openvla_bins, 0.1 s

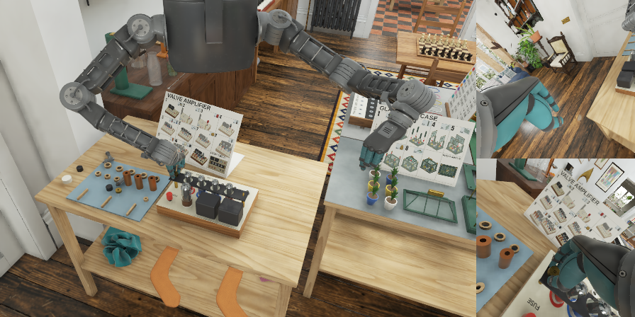R -260 61 1464, -4 77 63, 22 -61 76, 17, tips 16 30 124, 24 62 125, 6 63 125, -10 41 61. L 368 18 1016, -8 79 61, 77 -35 54, 4, tips 15 -33 124, 16 -61 125, 7 -43 74, -10 -40 66. Base. Camera 1936, 3 -77 -63

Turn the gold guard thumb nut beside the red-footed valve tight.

128 128 128 128 131 130 6 128 128 128 128 128 128 128 128 128 128 128 127 128 128 128 128 128 128 13 128 128 128 128 128 128 128 128 128 128 128 128 128 128 128
